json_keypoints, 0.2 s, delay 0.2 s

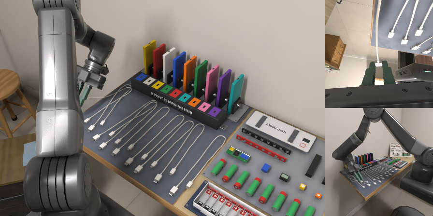R 372 344 90, -75 -4 -66, 20 -96 -17, 15. Base. Camera -119 -424 836, 58 46 -67, 60 -80 -2
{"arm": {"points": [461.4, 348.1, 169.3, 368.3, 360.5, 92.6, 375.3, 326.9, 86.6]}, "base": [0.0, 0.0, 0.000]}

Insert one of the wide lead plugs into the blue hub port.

{"arm": {"points": [504.4, 321.0, 220.3, 443.8, 331.4, 116.7, 456.3, 316.8, 109.9]}}
